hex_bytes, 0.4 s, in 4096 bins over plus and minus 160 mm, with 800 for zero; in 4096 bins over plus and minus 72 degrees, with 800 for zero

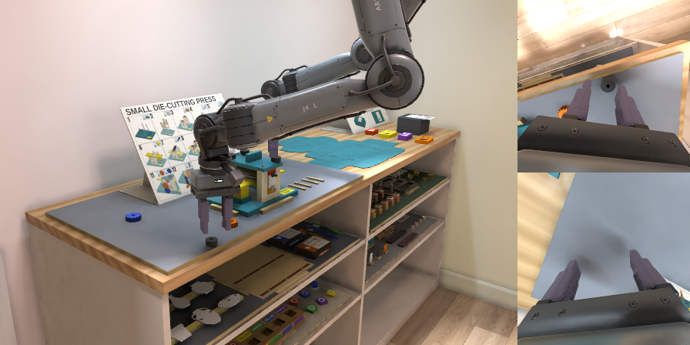R 51 410 1578, 0 100 -4, 3 -4 -100, 79. L -91 407 934, -2 100 0, -93 -2 -38, 39. Base. Camera 1307, 0 30 96, 100 0 0

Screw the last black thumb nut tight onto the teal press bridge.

80080080080080080028F7DF84984F81A80A7B694E800800800
